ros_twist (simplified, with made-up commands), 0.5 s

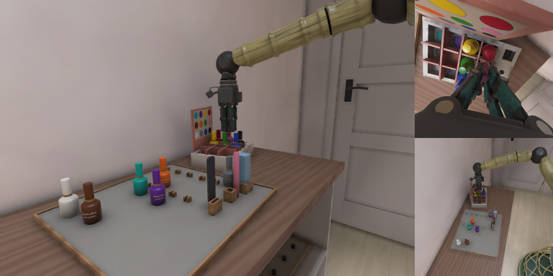R 739 -682 117, -1 0 -100, 0 -100 0, 12. Camera 433 110 256, 44 -87 -21, -90 -44 -3

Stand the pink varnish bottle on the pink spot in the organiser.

twist: {linear: {x: 0.001, y: 0.000, z: -0.020}, angular: {x: 0.00, y: 0.00, z: 0.00}}
gripper: {position: 0.026}
